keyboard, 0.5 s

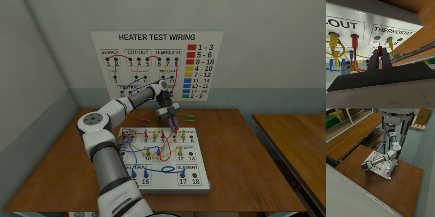R 60 511 465, 34 76 -56, 86 -2 50, 12. Base. Head 0 39. Camera 615, 0 63 78, 100 0 0

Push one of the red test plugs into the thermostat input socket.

> a4 f8 s1 k1 l1 x12
